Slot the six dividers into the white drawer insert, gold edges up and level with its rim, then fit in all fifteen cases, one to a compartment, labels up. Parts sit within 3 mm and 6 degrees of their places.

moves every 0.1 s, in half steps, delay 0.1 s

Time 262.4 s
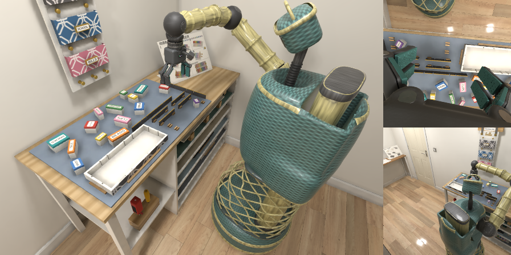C541 R485614466500600501432501426112e555571562

hold
B500500502
B500500506
B500500512
B500500518
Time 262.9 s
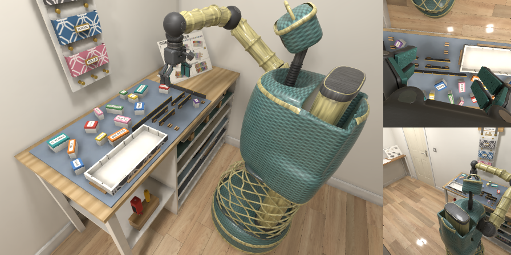C541 R485614464500600501433501425112e554571562

B500500523
R500500498 B500500529
B500500535
B500500540
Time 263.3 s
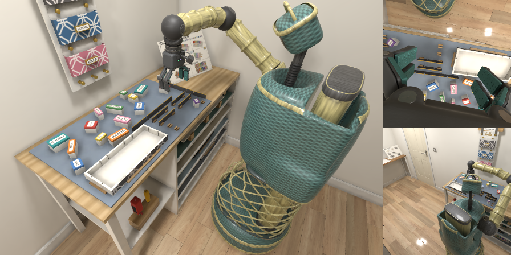C541 R484614454500600501439501420112e546571557

R500500498 B500500545
B500500550
B500500554
R502500498 B500500559
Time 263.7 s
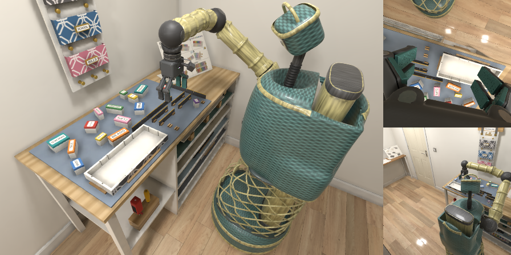C541 R484614437500600501450501414112e532571546

B500500563
B500500567
B500500570
B500500573
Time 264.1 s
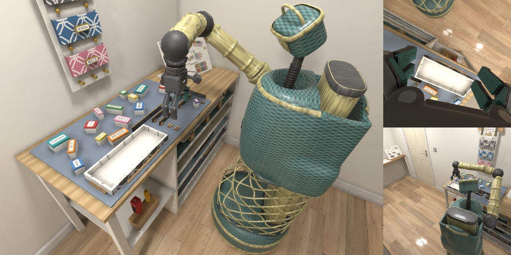C541 R489614407500600501470501405112e514571527

B500500576
B500500578
B500500580
B500500582
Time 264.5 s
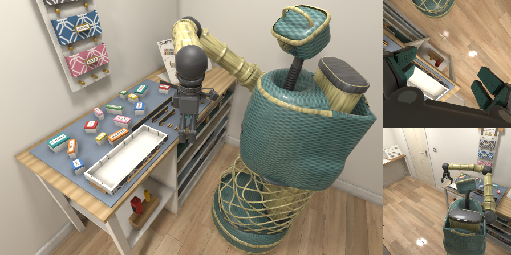C541 R500614382500600501490501401112e498571501

B500500583
B500500583
B500500584
B500500583
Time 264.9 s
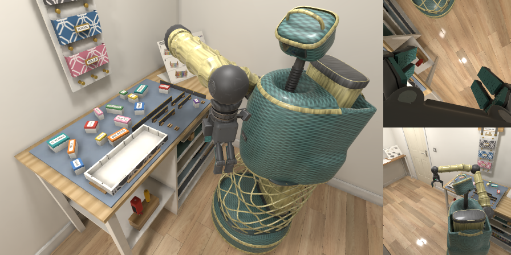C541 R524614351499600501519501402112e488571469

B500500583
B500500582
B500500581
B500500579
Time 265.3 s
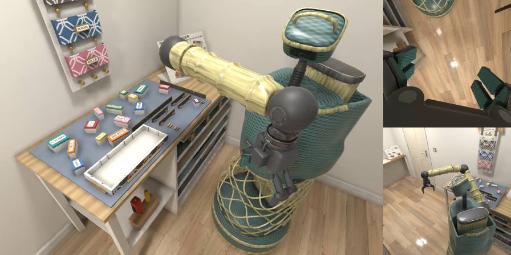C541 R548614332499600501540501409112e487571435

B500500577
B500500574
B500500571
B500500568
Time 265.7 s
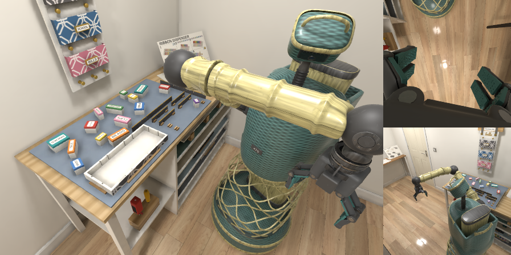C541 R577614318499600500561501421112e494571404

B500500565
B500500561
B500500556
B500500552
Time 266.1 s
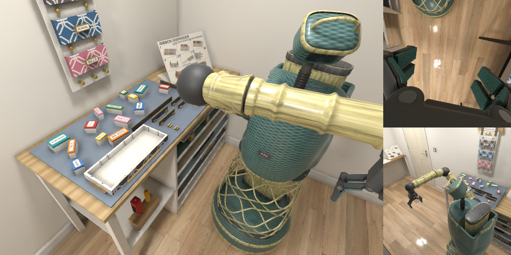C541 R607614312499600500577501436112e505571380

B500500547
R500500500 B500500542
B500500537
B500500532
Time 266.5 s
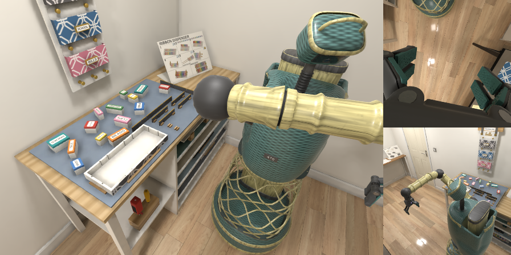C541 R626614312499600500585501448112e516571364

R498500500 B500500526
B500500520
B500500515
B500500509
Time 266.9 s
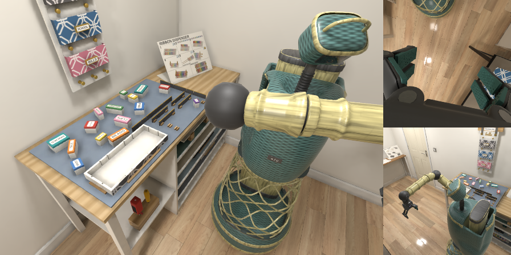C541 R635614313499600500589501454112e523571356

B501500503
R498498500 B507500500
B517500500
B528500500
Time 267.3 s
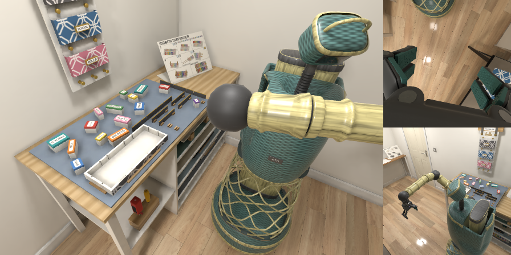C541 R636613312499600499589501455112e524571353

B538500500
B547500500
B555500501
B560500501
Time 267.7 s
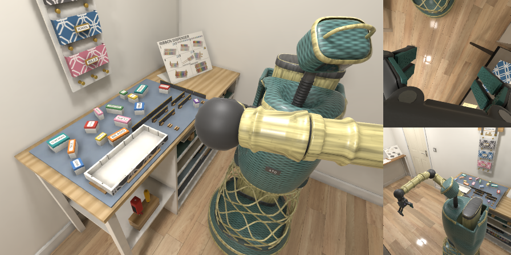C541 R629614298499600500589501455112e517571338

B563500501
B564500501
B564500501
B561500500
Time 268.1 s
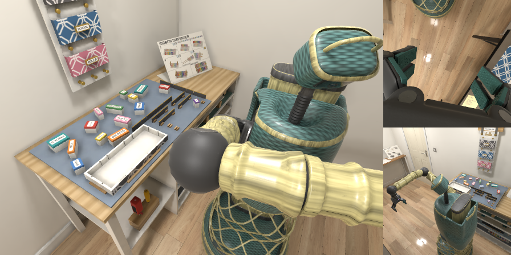C541 R616614270499600500590501456112e505571313

B555500500
B548500501
B539500501
B529500500
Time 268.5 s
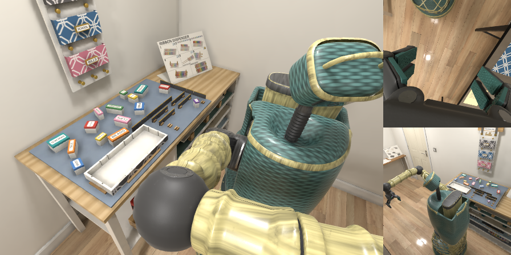C541 R606614249499600500590501456112e494571291

B518500500
hold
B501500496
B499500489
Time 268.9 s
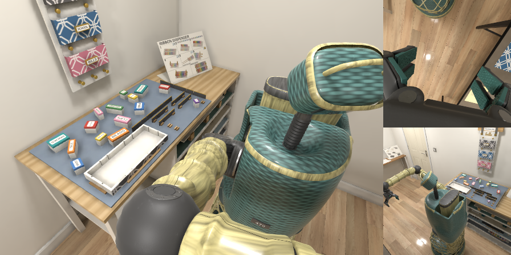C541 R603614243499600500590501456112e490571283

B499500481
B500500473
B500500467
R498500500 B499500460
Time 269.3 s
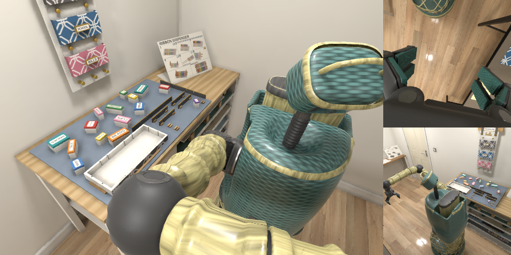C541 R594614242499600500587501450112e486571289

B499500454
B500500448
B500500442
B500500437
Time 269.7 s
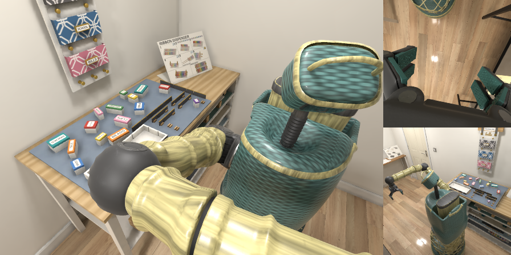C541 R574614242499600500578501438112e474571303

B500500432
R498500500 B500500428
B500500425
B500500423
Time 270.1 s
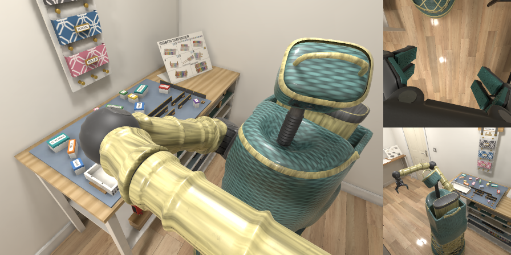C541 R545614248499600500563501422112e461571328

B500500420
B500500419
B500500419
B500500418
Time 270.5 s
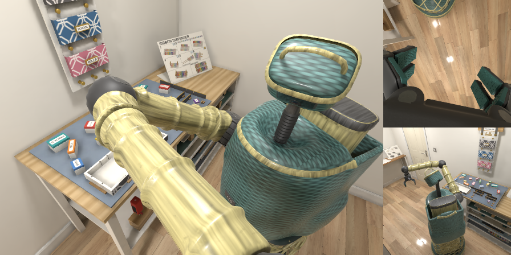C541 R514614261499600500542501409112e453571359

B500500419
B500500420
B500500422
B500500424
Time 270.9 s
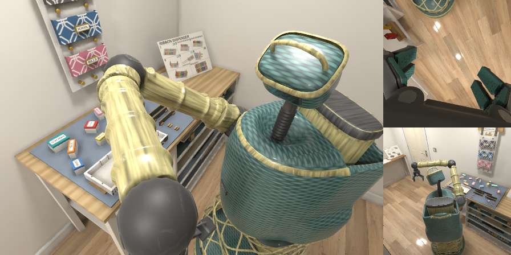C541 R491614279499600501521501402112e453571392

B500500428
B500500432
B500500437
B500500442
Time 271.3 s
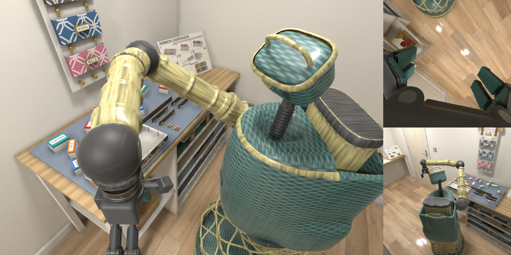C541 R469614305500600501496501400112e459571421

B500500447
B500500452
R502498498 B500500459
B500500466
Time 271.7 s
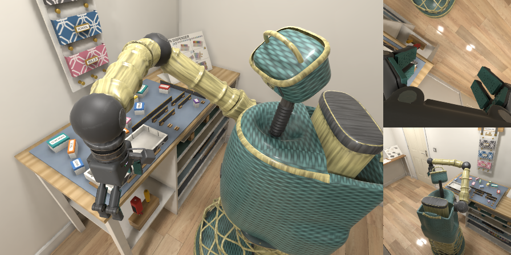C541 R460614324500600501481501402112e468571441

B500500473
B500500480
B500500487
R502500498
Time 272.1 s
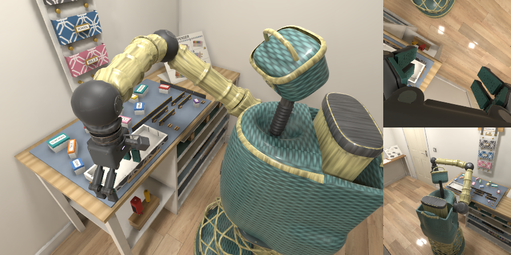C541 R456614334500600501473501404112e475571451

hold
hold
hold
R500500500
hold
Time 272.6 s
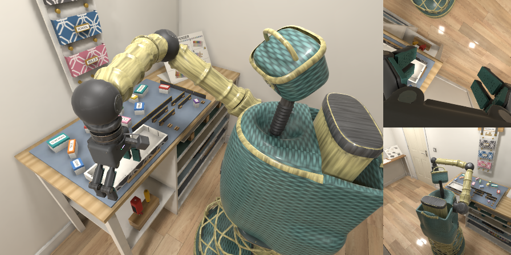C541 R456614334500600501473501404112e475571452

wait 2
R501500512500506500460
R500500527500514500460
R497498554500524500460
R496498577500530500460
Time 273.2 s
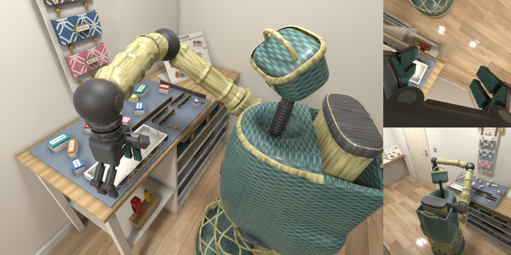C541 R456614337500600501468501405101e476570455

R495500597500532500460
R495500610500532500460
R496500613500532500500
R496500613500534500500
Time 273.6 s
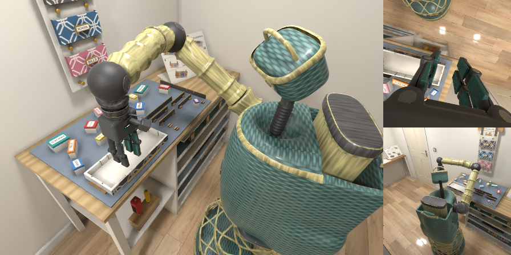C541 R455614357499600500446500416024e483569474

R494500614502534500500
R494500614502532498500
R496506613500532498500
R496516613500532500500
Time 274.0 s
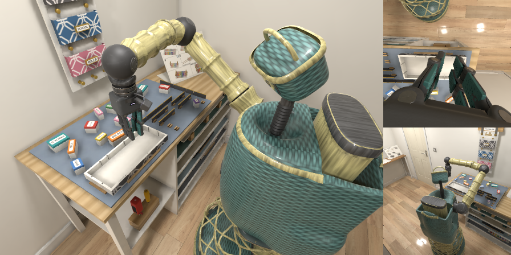C541 R454614383500600500426500432021e493570496

R494532614502534500500
R494546614502534500500
R494556614502532500500
R494558614502532500500
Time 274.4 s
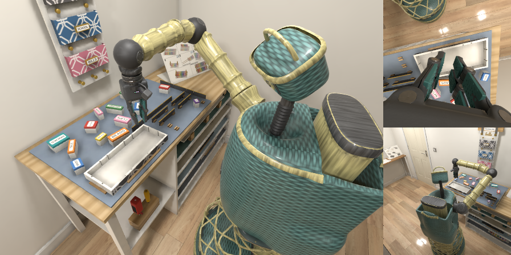C541 R453621408500600500411500453021e506576516

R496558611502534500500e555548576
R496558611500534500500
R494558614500532500500
R494558614502532500500
